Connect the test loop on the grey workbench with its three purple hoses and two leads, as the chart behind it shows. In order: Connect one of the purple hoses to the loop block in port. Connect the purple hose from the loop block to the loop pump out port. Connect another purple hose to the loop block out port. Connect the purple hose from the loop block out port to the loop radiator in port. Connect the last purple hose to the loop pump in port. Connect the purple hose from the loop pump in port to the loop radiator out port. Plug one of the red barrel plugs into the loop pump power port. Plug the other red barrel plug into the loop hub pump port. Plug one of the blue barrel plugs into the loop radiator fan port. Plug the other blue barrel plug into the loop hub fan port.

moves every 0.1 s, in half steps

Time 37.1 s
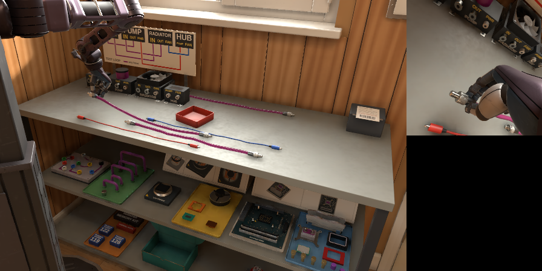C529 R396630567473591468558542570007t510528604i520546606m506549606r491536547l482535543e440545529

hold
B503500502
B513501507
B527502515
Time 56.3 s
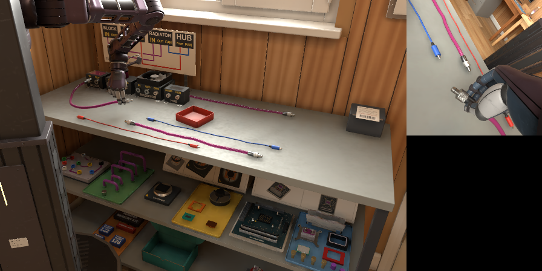C529 R421635567498599516505516401008t512528604i521548605m505549606r492534548l482534544e454546548

R466496536511462502500
R464498536512462504500
R465498538510462505500
R465500538510462505500
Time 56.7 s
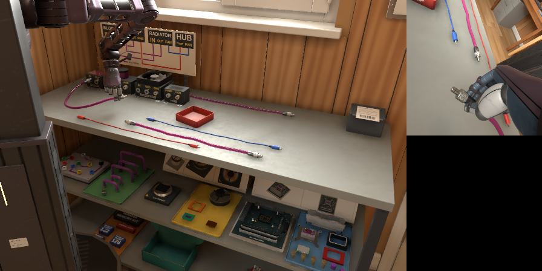C529 R414635575490597522530524408008t512528604i520548605m505549606r492535547l482535543e448546554

R465500538508462504500
R465500538506462504500
R463502539506460504500
R465504538506460504500
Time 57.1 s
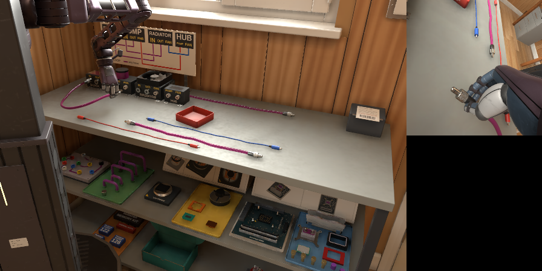C529 R407635583481596522554529421008t512528604i520548605m505549606r492535547l482535543e442547559

R463504539503462503500
R464502541503462503500
R464504541501460504500
R467504544501460504500e456502524
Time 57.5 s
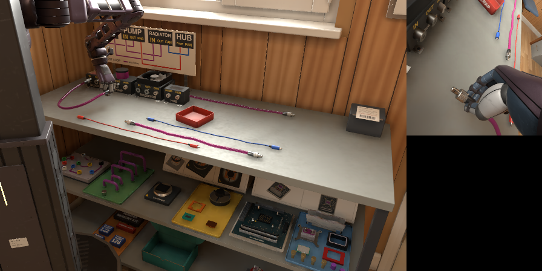C529 R399636591473595517572532439008t512528604i520548605m505549606r492535547l482535543e434548564

R471506551501462504500
R483508559503470503500
R501514561503482501500
R512512557503492501500
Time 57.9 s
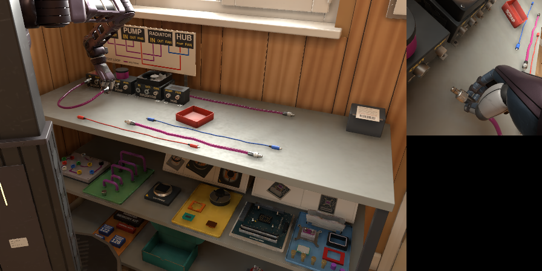C529 R396638603468594511583534456008t512528604i520548605m505549606r492535547l482535543e426550567

R516510545
R512504528
hold
hold
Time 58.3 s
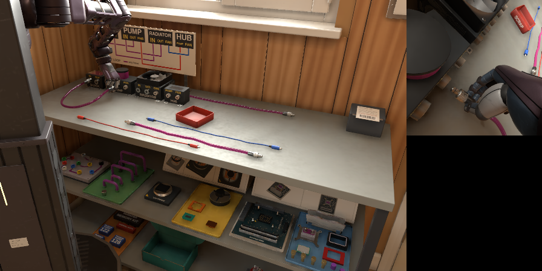C529 R398640610467594511583534457008t512528604i520548605m505549606r492535547l482535543e423552568

hold
R499500498
R500500500
R503498508497504499500
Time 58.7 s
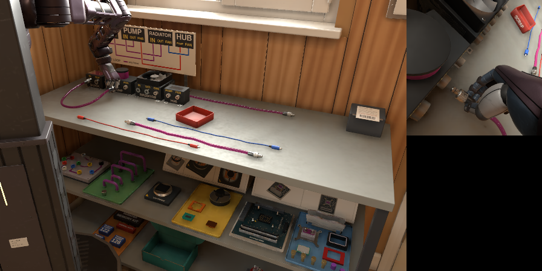C529 R399640610467594512583534457008t512528604i520548605m505549606r492535547l482535543e423552568

R505498515496506499500
R506498517
R505498513
hold
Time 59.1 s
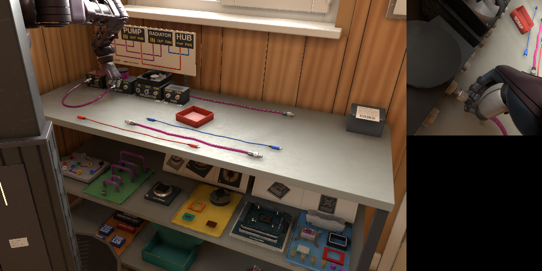C529 R400640613468594510582533454008t512528604i520548605m505549606r492535547l482535543e420554569

hold
hold
R506498521
R512498538
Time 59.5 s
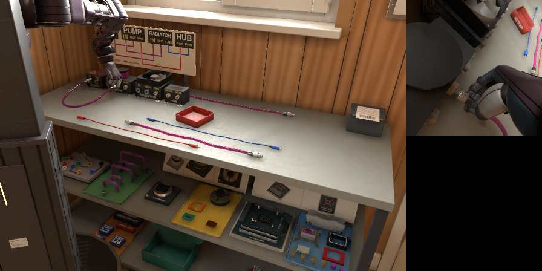C529 R400640614468594510582533454008t511529604i520548605m505549606r492535547l482535543e419555569

R510496533
R507496525504502499500
hold
hold
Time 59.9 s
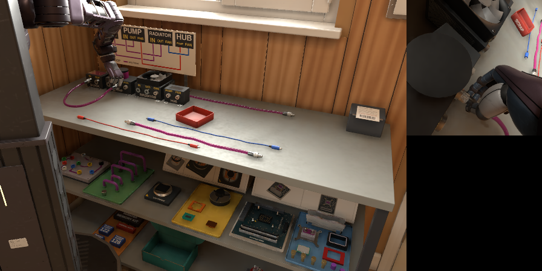C529 R401640616468594509582533453008t510529604i519549606m505550606r492535547l482535543e416557569

R500498506
R499500496
R497500492
R495500493
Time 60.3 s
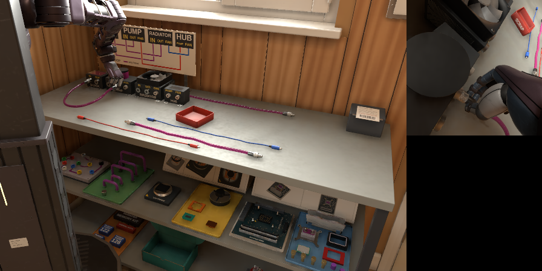C529 R401640615468594511582533453008t511529604i520549606m505549606r492535547l482535543e418555569

R495498493
hold
hold
R497500497t507540476m498477486r499501500
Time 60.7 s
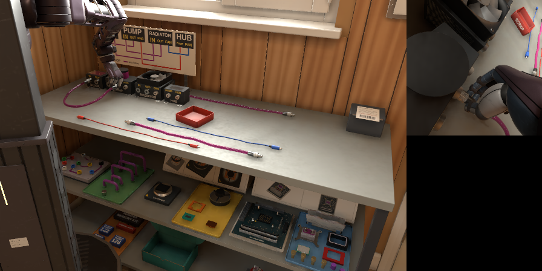C529 R401640615468594511582533453008t511529604i520549606m505549606r492535547l482535543e419555569

R500500500t505531485i497485493m499484491r499500501l500500501
Rt503508497i499500498m500499497r500499503l500499502
Rt502491501i501511500m500510499r500498507l501498506
Rt502489500i500512500m501511499r500499505l500499504
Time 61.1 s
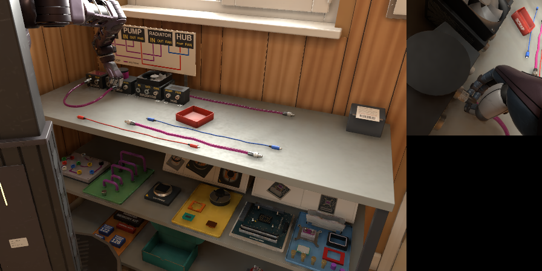C529 R401640615468594511582533453016t512526604i520554605m505554605r492534552l482533547e418555569

Rt502487500i500512500m501511499
R499498498t500493500i500505500m500505500r500500502l500500501
Rt500498500i500501500m500501500l501499502
Rt500501500i500498500r500500502
hold
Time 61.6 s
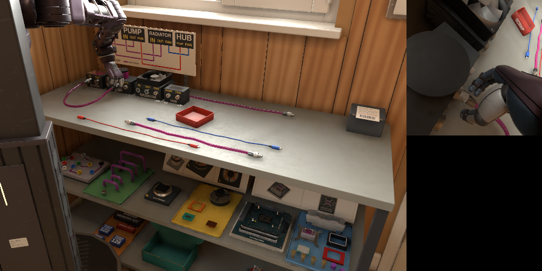C529 R401640615468594511582533453031t513517604i520561605m505561605r492534555l482532550e418555569

Ri500499500
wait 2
R502484495
R508470493
R509458488
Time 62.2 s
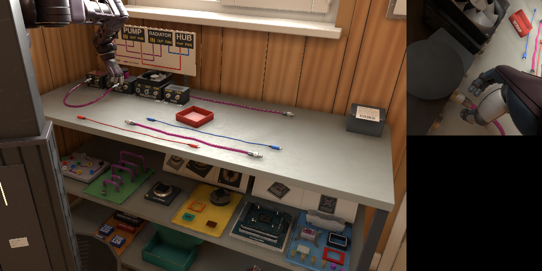C529 R402636615468594511582533453031t513518604i520560605m505561605r492534555l482532550e420553569

R505454483e528456496
R495452474e525448498
R489454468
R487462471
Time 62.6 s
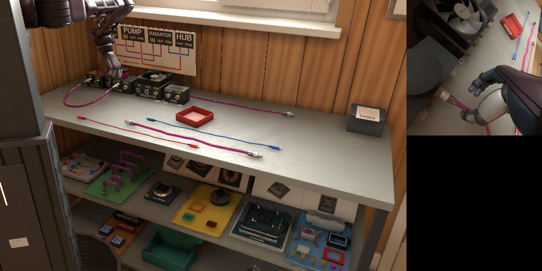C529 R401627610468594511582533453031t513518604i520560605m505561605r492534555l482532550e426544568

R489472476
R493484486
hold
hold
hold
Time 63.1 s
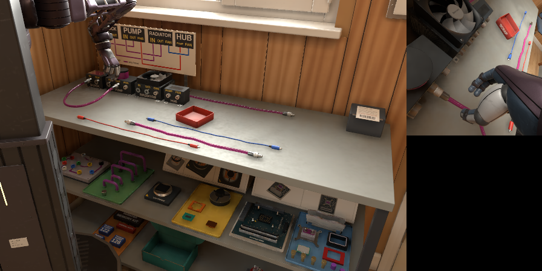C529 R400624608468594511582533453031t513518604i520560605m505561605r492534555l482532550e428541567

B498497500
B492490500
B484479500
R505498496500500500500 B476468500
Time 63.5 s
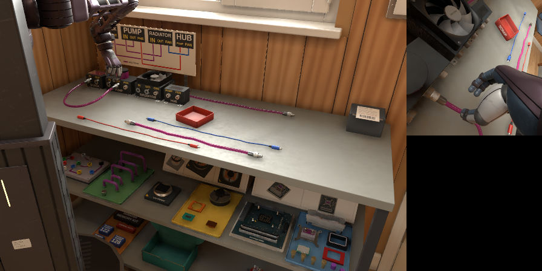C529 R404625606469594511582533453031t513518604i520560605m505561605r492534555l482532550e433541565

B469459501
R505498496 B465454501
B462450501
B462450500
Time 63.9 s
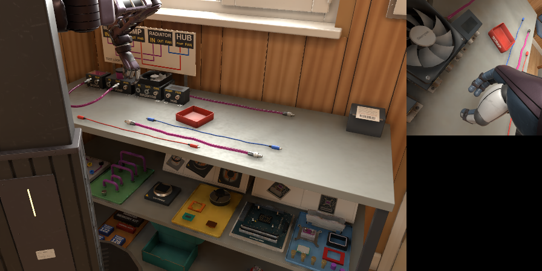C529 R426624596468594510582533453031t513518604i520560605m505561605r492534555l482532550e454541556

B464453500
B468458500
B474467501
B482476500
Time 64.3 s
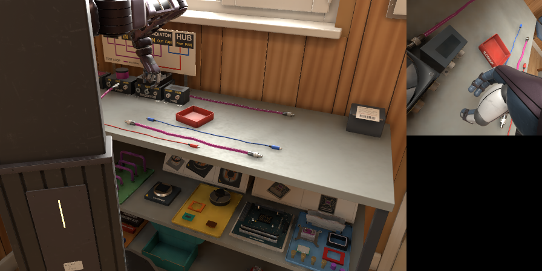C529 R447624587468594511582533454031t513518604i520560605m505561605r492534555l482532550e474541547

B491488500
hold
hold
hold
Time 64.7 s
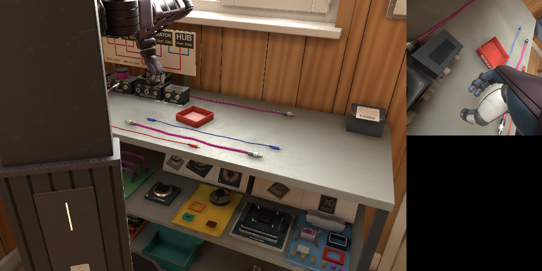C529 R450624586469594510582533454031t513518604i520560605m505561605r492534555l482532550e478541546

hold
hold
hold
hold
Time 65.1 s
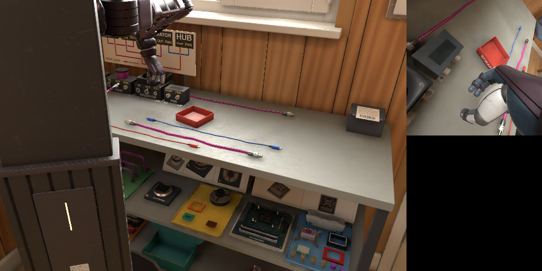C529 R450624586468594510582533453031t513518604i520560605m505561605r492534555l482532550e478541546

R499498498
R506494500499494498500
R515490505499486496500
R525486510499476496500
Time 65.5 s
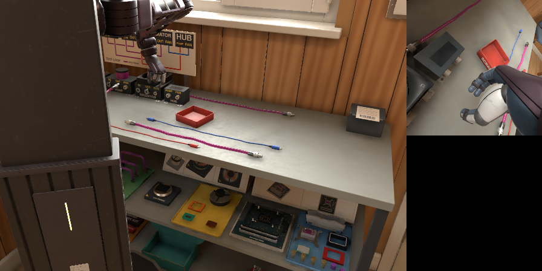C529 R452623586469595509585532457031t513518604i520560605m505561605r492534555l482532550e478541545

R533482514500466494500
R540478516499462492500
R540476518499460492500
R540476518501460491500
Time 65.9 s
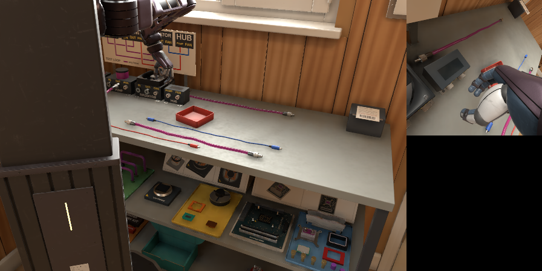C529 R458620589472596501593528476031t513518604i520560605m505561605r492534555l482532550e481538544

R540478516501460491500
R541482515501460491500
R541486515503460490500
R540490516504460492500
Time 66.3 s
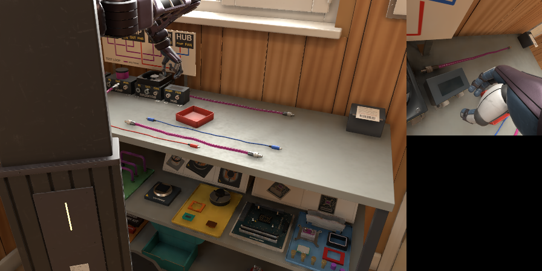C529 R468616593479598494597522507031t513518604i520560605m505561605r492534555l482532550e485536542

R540494516504460492500
R542500517504460492500
R542504517506460492500
R541510515506460492500
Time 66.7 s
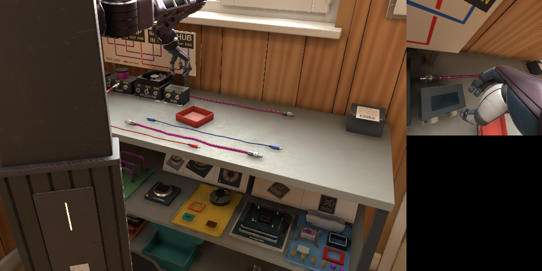C529 R476616596485598491593517532031t513518604i520560605m505561605r492534555l482532550e489536539

R539514514506460494500e531520480
R539518514506460494500
R541524515506460494500
R541528515508460493500
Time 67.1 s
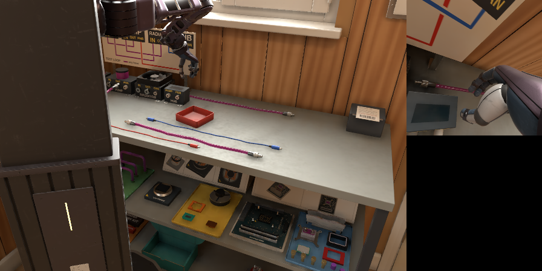C529 R486620600493599492579511560031t513518604i520560605m505561605r492534555l482532550e494539536

R541532515509460495500e527538475
R541534515507460495500
R545534514508462497500
R541534513509462497500
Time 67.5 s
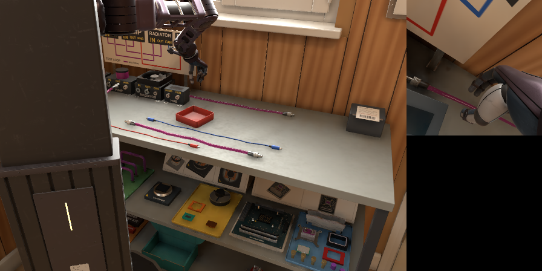C529 R495627604498600495559505580031t513518604i520560605m505561605r492534555l482532550e498545532

R536532513509464497500
R527524510506472498500
R519516506504482501500
hold
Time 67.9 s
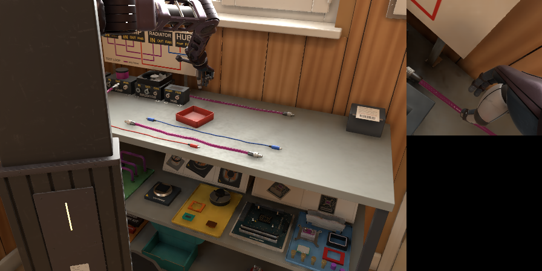C529 R501633606500600499542501591031t513518604i520560605m505561605r492534555l482532550e499549531

R502502499502498499500
hold
hold
hold
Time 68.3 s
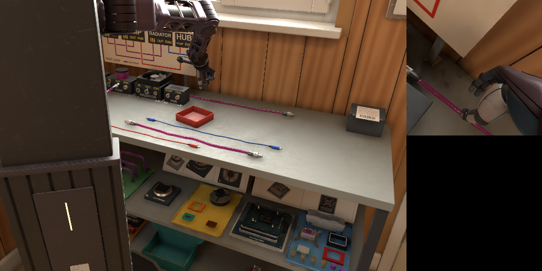C529 R501633607500600500541500591031t513518604i520560605m505561605r492534555l482532550e499549531

R496516499
R494534500
R492550501
R494552500503500501500t500504500i500495500m500496500
